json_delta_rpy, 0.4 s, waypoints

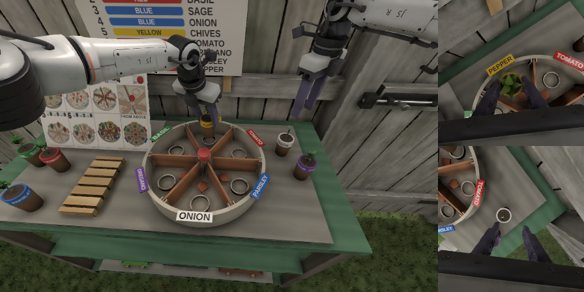R 594 -309 203, 0 0 -100, 52 -85 0, 56. L 650 -13 138, 28 -18 -94, -56 -83 0, 53. Base. Head -5 46. Camera 150 -7 523, 69 -6 -72, -9 -100 0

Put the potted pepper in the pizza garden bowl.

{"right": {"position": {"x": -0.2, "y": 0.2, "z": 0.2}}, "left": {"position": {"x": -0.1, "y": -0.9, "z": -13.0}, "rotation": {"roll": -0.3, "pitch": -0.2, "yaw": 0.1}, "grip": 0.33}}
